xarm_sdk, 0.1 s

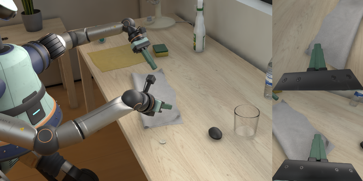R 526 264 43, 20 81 -55, 97 -24 -1, 0. L 345 549 45, 66 -29 -69, -40 -92 0, 0. Camera 945 -752 745, -41 76 -50, 90 44 -7
right.set_servo_cartesian([525.6, 264.5, 42.9, -179.5, -56.8, 75.6])
right.set_gripper_position(0)
left.set_servo_cartesian([344.7, 548.9, 45.2, -179.6, -46.3, -23.9])
left.set_gripper_position(0)

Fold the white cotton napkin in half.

right.set_servo_cartesian([535.4, 261.0, 39.9, -179.5, -56.8, 75.6])
left.set_servo_cartesian([348.6, 565.7, 44.1, -179.8, -46.3, -23.7])
